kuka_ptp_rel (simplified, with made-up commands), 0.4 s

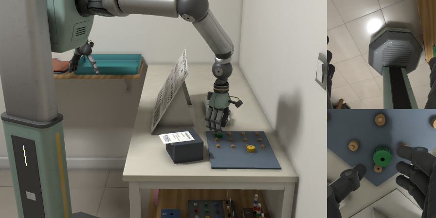R joints 70 100 -110 98 -50 -1 -80, 254 -621 56, 0 0 -100, -97 23 0, 39, tips 0 -29 145, 23 28 146, 0 27 146, -23 27 146. L joints 95 36 -116 112 -67 -5 -105, 454 170 137, 0 0 -100, 0 -100 0, 126, tips 0 76 145, 23 -74 147, 0 -74 147, -23 -74 147. Torso joints 833. Base. Camera -1171 -1075 721, 83 41 -37, 44 -90 -1

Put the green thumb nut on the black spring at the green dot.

R: PTP_REL {A1 -0.63, A2 -0.96, A3 -1.03, A4 -1.15, A5 1.63, A6 0.41, A7 1.21}
R: GRIP(35.2)
R: SET_thumb({thumb_x 0.0, thumb_y 1.5, thumb_z -0.4})
L: PTP_REL {A1 -0.01, A2 -0.08, A3 0.01, A4 -0.11, A5 -0.01, A6 0.06, A7 -0.03}
